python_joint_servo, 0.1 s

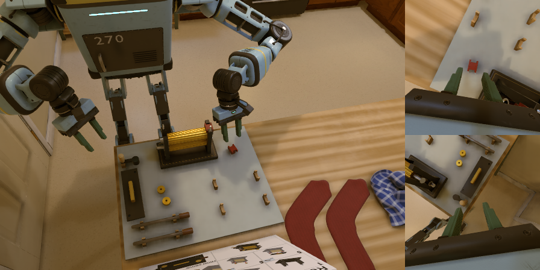R joints 74 44 -56 127 -118 88 26, 438 -130 180, 31 31 -90, 71 -70 0, 44. L joints 58 62 -55 126 -135 86 71, 436 312 86, 36 9 -93, 24 -97 0, 42. Torso joints 463. Base. Camera 971 38 872, -57 17 -80, 24 97 4
right.servo_j([1.292, 0.762, -0.975, 2.225, -2.052, 1.533, 0.454])
right.gripper.move(0.044)
left.servo_j([1.014, 1.082, -0.953, 2.207, -2.358, 1.499, 1.234])
left.gripper.move(0.042)
torso.move(0.463)
base.move(0.000, 0.000, 0.000)

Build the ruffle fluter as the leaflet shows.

left.servo_j([1.004, 1.078, -0.958, 2.198, -2.371, 1.489, 1.239])
